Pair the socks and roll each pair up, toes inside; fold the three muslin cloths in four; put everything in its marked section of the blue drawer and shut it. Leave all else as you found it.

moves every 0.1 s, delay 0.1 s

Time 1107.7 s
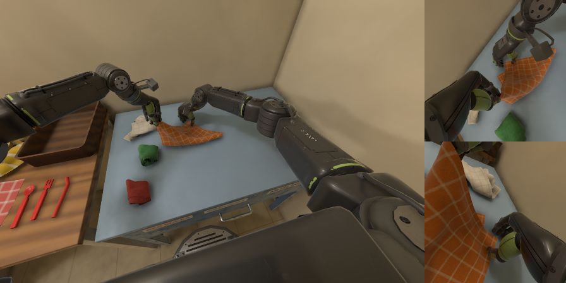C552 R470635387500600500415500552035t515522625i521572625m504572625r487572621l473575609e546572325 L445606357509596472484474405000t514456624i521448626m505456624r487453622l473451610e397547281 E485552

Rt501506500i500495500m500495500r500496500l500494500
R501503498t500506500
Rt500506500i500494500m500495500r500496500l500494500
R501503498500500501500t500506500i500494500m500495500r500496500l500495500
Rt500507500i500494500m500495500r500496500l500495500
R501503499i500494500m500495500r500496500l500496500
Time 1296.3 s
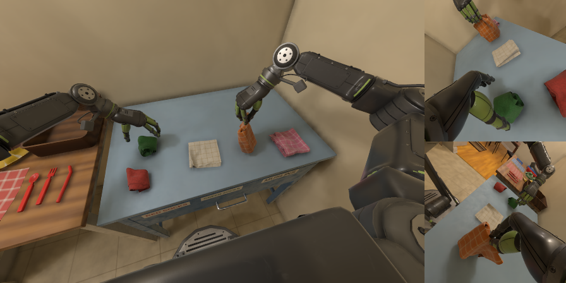C552 R534596350506600501405506470000t515541624i522552626m503549626r488547621l473549609e606553308 L430614344500600500404500473096t515512623i521394624m504393625r488393622l472397603e386555270 E485552

R510498502
R512498503501500499500
R515497504
R519497506501500499500
R521498506501500498500
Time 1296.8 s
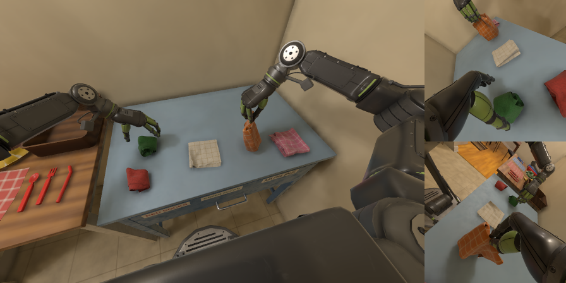C552 R541595353507600502405507470000t515541624i522552626m503549626r488547621l473549609e608553306 L430614344500600500404500473096t515512623i521394624m504393625r488393622l472397603e386555270 E485552

R522499506501500497500e504496497
R523500507501500497500e504496497
R520503506501500497500
R515506504501500496500
R510509503502500495500
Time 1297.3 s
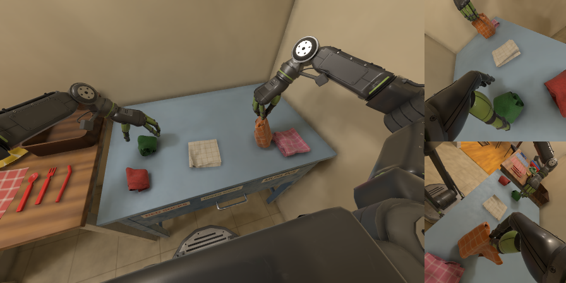C552 R552596356511599504405511470000t515542624i522552626m503549626r488547621l473549609e610551304 L430613344500600500404500473096t515512623i521394624m504393625r488393622l472397603e386554270 E485552

R505512501502500495500
R499514499502500495500
R494515497502500495500
R488517496502500495500
R484519494502500495500
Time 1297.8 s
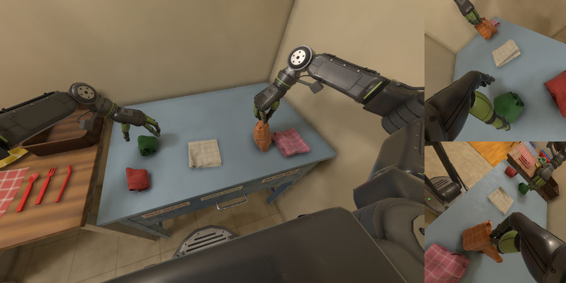C552 R554603357520598507407521470000t515542624i522553626m503549626r488547621l473549609e609552305 L430613344500600500404500473096t515512623i521394624m504393625r488393622l472397603e386554270 E485552

R482519494502500495500i496471485
R480517494502500495500
R479517493501500496500
R479517492501500496500e487502511
R479516492502500496500
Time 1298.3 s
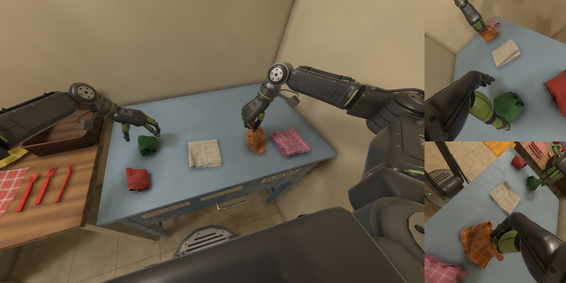C552 R545613355529595509409530471000t515542624i522553626m503549626r488547621l473549609e605555309 L430613344500600500404500473096t515512623i521394624m504393625r488393622l472397603e386554270 E485552

R478515493502500497500
R478515493501500497500
R478514493501500496500
R479513493501500496500
R480512493501500497500
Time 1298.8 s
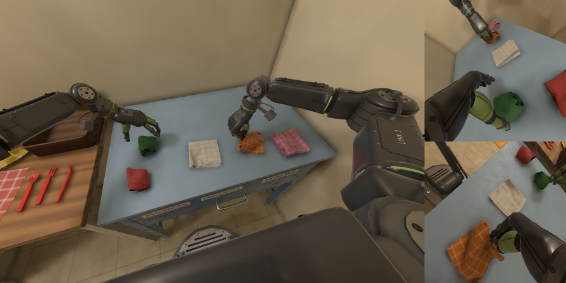C552 R533623352536593511412538472000t515542624i522553626m503549626r488547621l473549609e597558315 L430614344500600500404500473096t515512623i521394624m504393625r488393622l472397603e386554270 E485552

R482510493501500498500
R485508494501500498500
R488506496501500498500
R490505496501500499500e489500506
R493503497501500499500
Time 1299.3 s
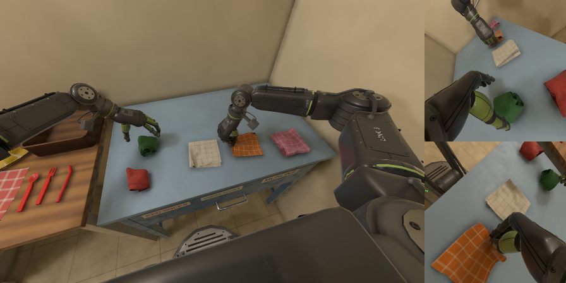C552 R525628349541591513414543473000t515542624i522553626m503549626r488547621l473549609e590561319 L431614344500600500404500473096t515512623i521394624m504393625r488393622l472397603e386554270 E485552

R496501498
hold
hold
hold
R500499499
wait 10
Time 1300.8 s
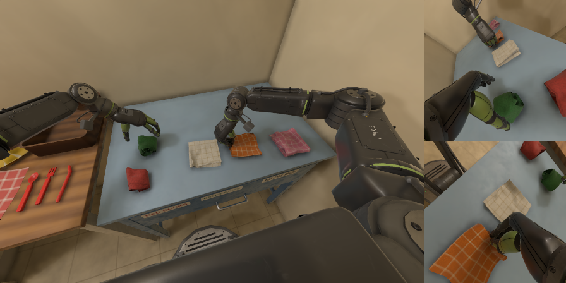C552 R522629348541590513414543473000t515542624i522553626m503549626r488547621l473549609e588560320 L430613344500600500404500473096t515512623i521394624m504393625r488393622l472397603e386554270 E485552

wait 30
R500499499500500502500t506540475i496471485
R499500499499500503500t504529484i497480491m502493495r499505501l498505501
R499500499498500504500t501503497i499502499m501510500r499515502l498516501
R499500499498500504500t499481501i499517500m501518500r500526502l499524500
Rt499476501i499520499m500522500r500520500l500518500
Rt500476501i499519498m500516499r501510498l501509499
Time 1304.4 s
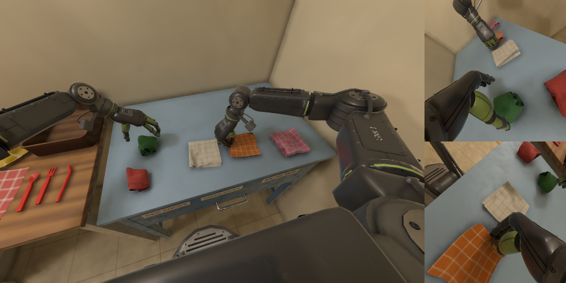C552 R522630348536592511412538472002t515540623i522557626m504558626r487562623l471563610e589561319 L430613344500600500404500473096t515512623i521394624m504393625r488393622l472397603e386554270 E485552

Rt500490500i499508499m500508499r501504498l501505499
Rt500498500i499501500m500502500
Rt500502500
hold
Rt500501500
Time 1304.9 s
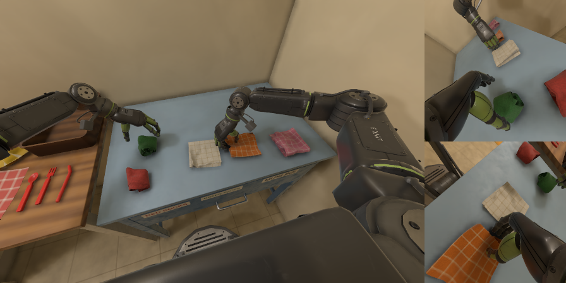C552 R522630348536593511412538472038t515521624i521573626m504573626r488574621l472576609e589561319 L430613344500600500404500473096t515512623i521394624m504393625r488393622l472397603e386554270 E485552

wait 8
R500498498
R499496498500500501500
R499493498500501501500
R499491498500502501500
R498489497500502502500
R498487496500503502500
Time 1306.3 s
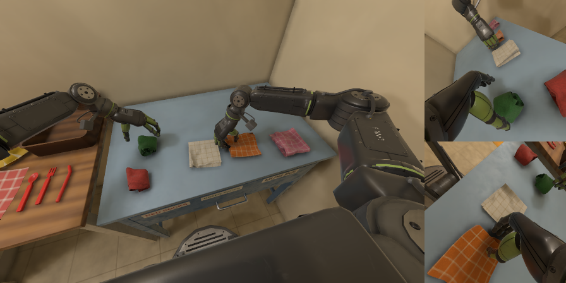C552 R521628348535593511411537473038t515521624i521573626m504573626r488574621l472576609e590560319 L430613344500600500404500473096t515512623i521394624m504393625r488393622l472397603e386554270 E485552

R499485495499504503500
R500484495499506504500
R501484495499507504500
R501484494499507504500
R502486494499507504500
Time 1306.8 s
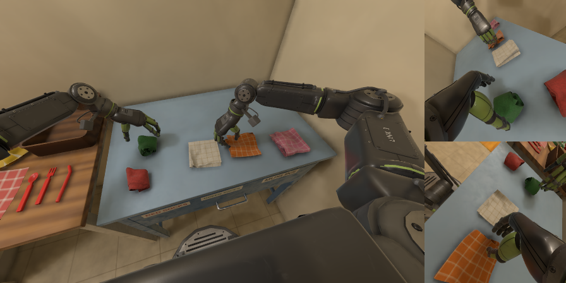C552 R520619345529595506406530482038t515521624i521573626m504573626r488574621l472576609e595558316 L430613344500600500404500473096t515512623i521394624m504393625r488393622l472397603e386554270 E485552

R502489494500507503500
R502491495500506503500
R502493496500505502500
R502495497499504501500
R500497497499502501500
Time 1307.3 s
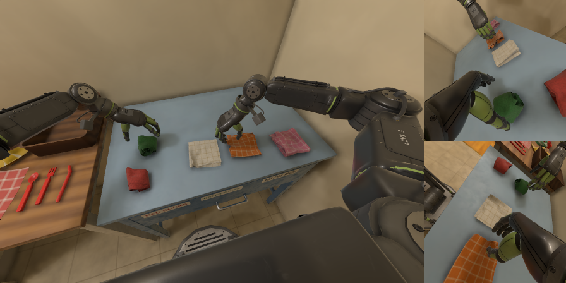C552 R521615343525597503403525492038t515521624i521573626m504573626r488574621l472576609e599557314 L430613344500600500404500473096t515512623i521394624m504393625r488393622l472397603e386554270 E485552

R500498498500501501500
hold
hold
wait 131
R500499499500501500500
R501498499500502500500 L500500499
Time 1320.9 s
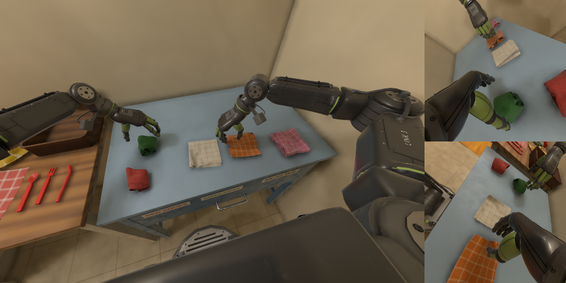C552 R521614343524597502403524494038t515521624i521573626m504573626r488574621l472576609e600557313 L430613344500600500404500473096t515512623i521394624m504393625r488393622l472397603e386554270 E485552

R502497498500504501500 L500502499
R502497498501506502500 L500503499
R502497498501507503500 L500504499
R503496498500509503500e508497494 L500506499
R504495498500511504500e510496492 L500507499
